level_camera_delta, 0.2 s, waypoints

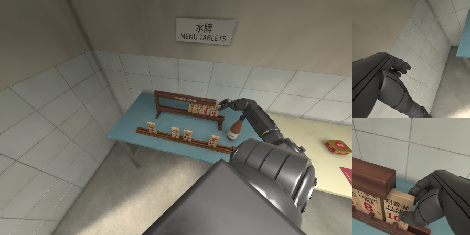R 296 546 600, -52 84 18, 26 -5 96, 21, tips 13 21 105, 17 55 106, 3 55 105, -11 53 102, -24 53 91. L -434 126 64, 0 100 0, 62 0 -78, 81, tips 13 10 103, 18 -89 104, 3 -90 105, -11 -90 102, -24 -88 86. Base. Head -39 47. Camera 718, 0 73 68, 100 0 0

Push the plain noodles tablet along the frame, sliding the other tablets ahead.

R520514493491516486503t500500499i500503500m500503500r500504500l500505500 L500500500500500500500 B500500501
